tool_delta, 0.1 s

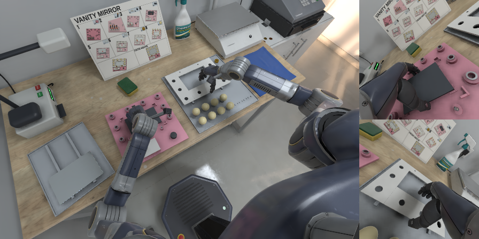R 160 673 531, -4 100 -2, -51 0 86, 75, tips 15 2 125, 21 92 125, 4 92 125, -13 93 121, -27 93 108. L -147 703 338, -2 100 7, 52 7 -85, 85, tips 15 4 124, 24 -96 125, 6 -97 125, -10 -43 56, -22 -42 51. Base. Camera 1611, 3 90 44, 100 -3 0

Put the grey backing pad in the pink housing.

R500500500500500500499t500500500i501500500m500500500r500500500l500500500 L499502501497499500485t500486501i499509501m500506500r500500500l500500500 B500500500
